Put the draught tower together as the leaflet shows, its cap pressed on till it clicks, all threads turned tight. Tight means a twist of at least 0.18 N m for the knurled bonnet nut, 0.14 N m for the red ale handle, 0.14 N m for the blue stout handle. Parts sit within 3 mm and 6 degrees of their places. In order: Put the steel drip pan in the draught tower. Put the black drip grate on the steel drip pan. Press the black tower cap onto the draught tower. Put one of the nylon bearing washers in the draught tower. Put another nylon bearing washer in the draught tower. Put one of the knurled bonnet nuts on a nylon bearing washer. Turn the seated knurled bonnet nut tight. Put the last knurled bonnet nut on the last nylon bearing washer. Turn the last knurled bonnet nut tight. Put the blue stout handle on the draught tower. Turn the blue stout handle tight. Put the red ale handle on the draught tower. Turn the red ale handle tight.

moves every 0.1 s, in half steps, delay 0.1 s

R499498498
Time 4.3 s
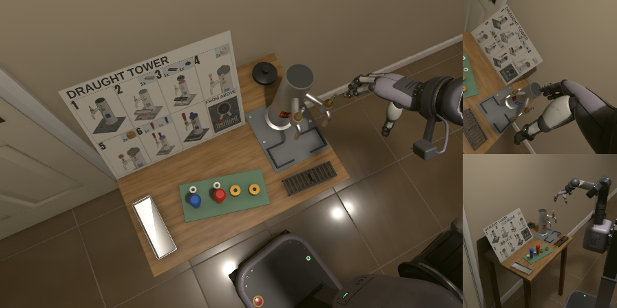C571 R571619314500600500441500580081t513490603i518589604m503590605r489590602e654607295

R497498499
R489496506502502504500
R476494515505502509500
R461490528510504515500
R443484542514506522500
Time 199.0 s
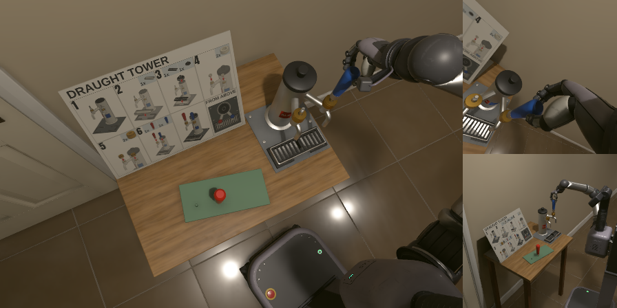C571 R572628341500600499494501600025t512520604i520558605m506558605r491535549e645612302

R498498496504596498500t501504499i500498499m500498499r500499500
R498498496502540499500t500499500i500501500m500501500r500499501
R498498496502470499500t500498500i500502500m501502500
R499498498499420498500t500497500i500503500m500503500
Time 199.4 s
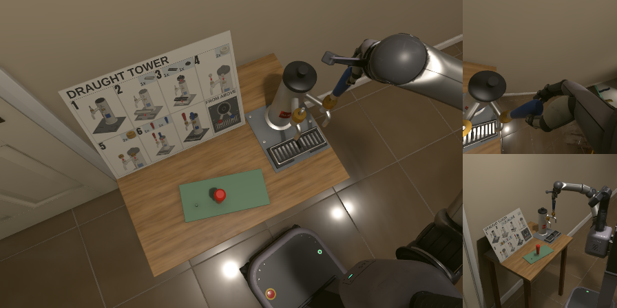C571 R572628341499600500542500591028t511519604i520559605m505559605r491534549e632605298

R499498498499390498500t500496500i500504500m500504500
R501498497500378500500e585550527
R500498496500376500500t500498500i500503500r500500503
R498498496501374502500t501499500m500501500r500500504
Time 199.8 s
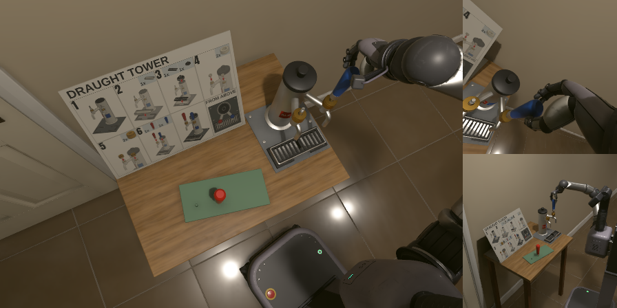C571 R572628341500600499483501599036t511515604i520563605m505563605r491534550e643610300

R499498498501374502500m500501500r500500504e545560533
R499498498501374502500r500500503
R500500500501376502500
R500498500501376502500
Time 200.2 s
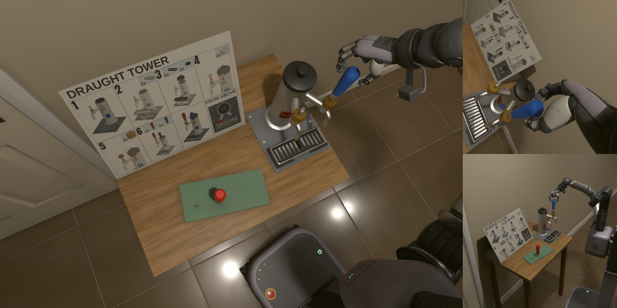C571 R572628340500600499422501563037t512515604i520564605m505564605r491534554e652619305

R497498499501374502500e467528531
R497498499502374499500
R497500499500374500500
R499500498501380502500t500504500i500496500m500496500
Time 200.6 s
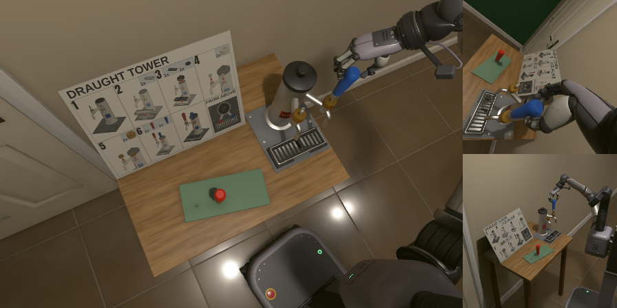C571 R572628341501600500400501497037t512515604i520564605m505564605r491534555e648624310

R499500498501406502500t500505500i500495500m500495500
R498500496501440502500i500495500m500495500
Rt500504500i500495500m500495500
Rt500502500i500499500m500499500
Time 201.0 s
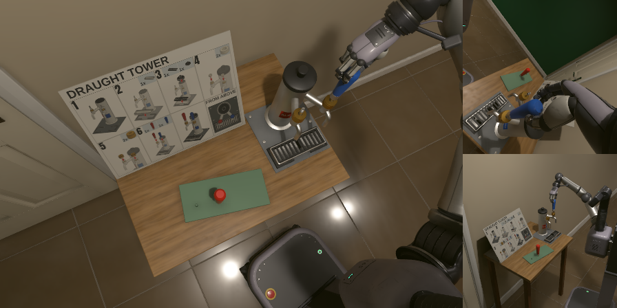C571 R572628341500600500414500449029t512518604i520559605m505559605r491534555e636624313

Rt501509498i499497499m500497498r500500499
R499498498t501515496i499494498m500494497r500500497
Rt501517496i499493498m500493497
Ri499492498m500492498
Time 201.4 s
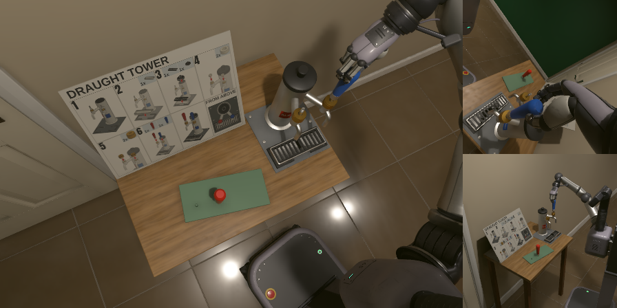C571 R572628341500600500415500447026t513520604i520558605m505558605r491534553e635624313

Rt501516496r500500498
R498498496500524500500r500500498e521506500
R498498496500568500500r500500498
R499498498500610500500r500501498
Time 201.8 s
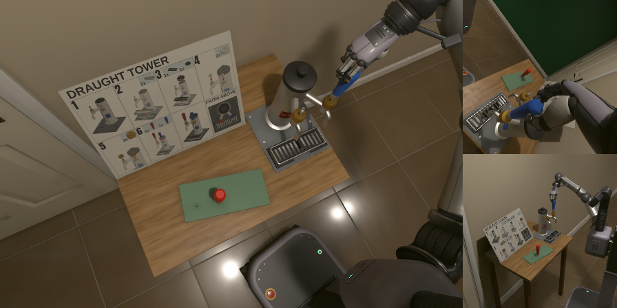C571 R572628341500600500412500453026t513520604i520558605m506558605r491534551e636624313

R499498498500636500500e591496471
R498498496501644502500r500501498
R498498496501646502500
R498498496501646502500e525466466
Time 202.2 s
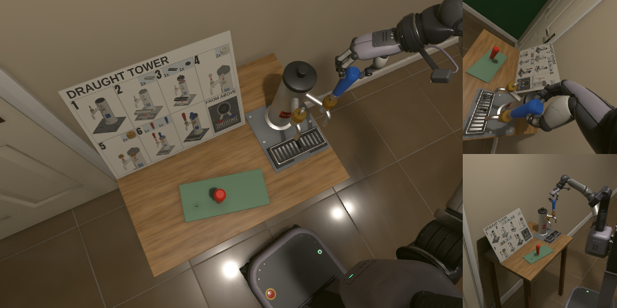C571 R572628341501600500403501525026t512520604i520558605m506558605r491535549e649624310

R499498498501646502500r500501499
R499498498501646502500
R499498498503646501500e446434463
R499498498502648499500
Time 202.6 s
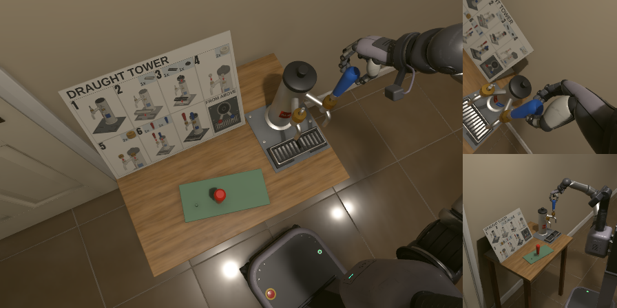C571 R572628341500600499453501588026t511520604i520558605m506558605r491536547e650617304

R499498498502648499500e402438466
R498498496502620499500t502508499i500496500m500496499
R498498496502570499500t499500500i500500501m500499500
R498498496502502499500t500499500i500502500m500501500
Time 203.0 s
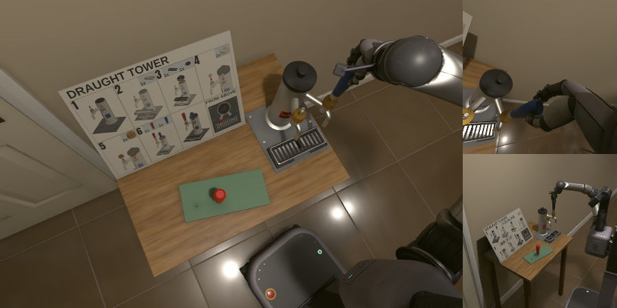C571 R572628341499600500527500596026t511520604i520558605m506559605r491536547e637606298

R501498497499438498500t500497500i500503500m500503500e547522516
R501498497499392498500t501497500i500504500m500504500
R501498497500370500500t500497500i500503500
R499498498501362502500m500503500r500500501e575566534
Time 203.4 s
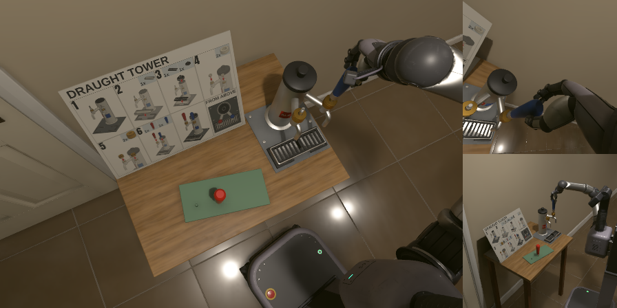C571 R572628341500600499494501600033t511517604i520561606m506562605r491536547e641608299

R498498496501360502500t501499500i500501500r500499504
R499498498501360502500t501499500i500501500r500498505
R500498500501360502500i500501500r500498506e513554536
R500498500501360502500
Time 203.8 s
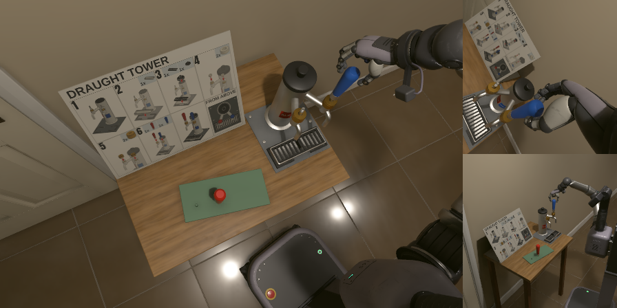C571 R572628340500600499425501566036t512515604i520563606m506564605r491535551e652618305

R498498501501360502500i500501500r500500503
R497498499501360502500
R497498499501360502500e413512533
R496500497501380502500t500505500i500494500m500495500
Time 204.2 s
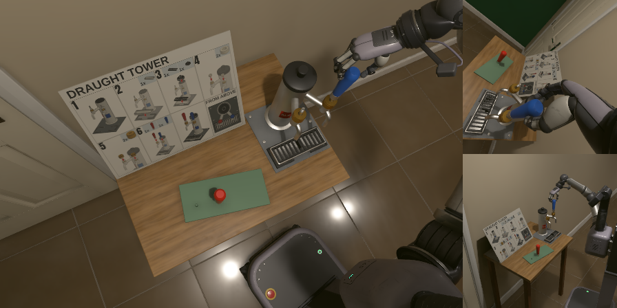C571 R572628341501600499400501492037t512515604i520564605m506564605r491534555e647624310

R496500497501416502500
R498500496501462502500m500494500
R500498496500500500500t500501500i500499500m500499500
R501498497502544499500t501507499i499497499m500498499
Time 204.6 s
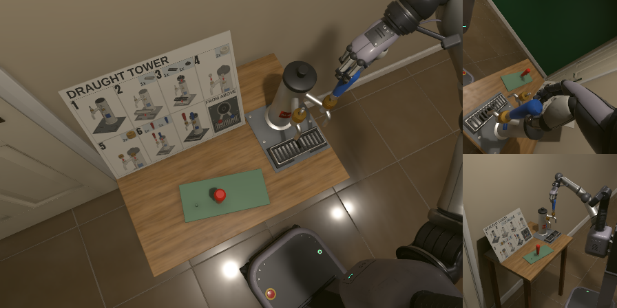C571 R572628341499600500414499450029t512518604i520559606m506559605r491534555e636625314

R499498498501588497500t501513497i499494498m499495498r500500498
R501498497502620499500t502517496i499492498m499493497
R500498496500638500500r500500498e579492469
R498498496501644502500t503516496i499491498m500493498r500500498
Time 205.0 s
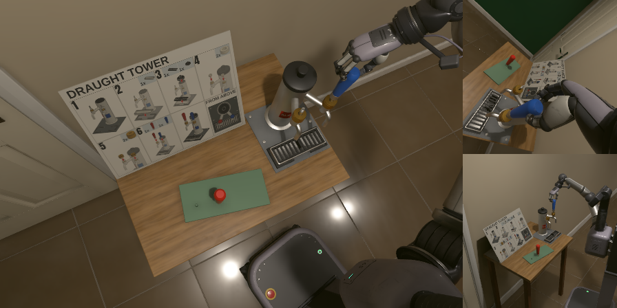C571 R572628341501600500400501496026t511520604i520558605m505558605r491534553e645624311

R498498496501646502500r500500498
R498498496502646504500r500500498e511458465
R498498496503646501500r500500498
R498498496503646501500
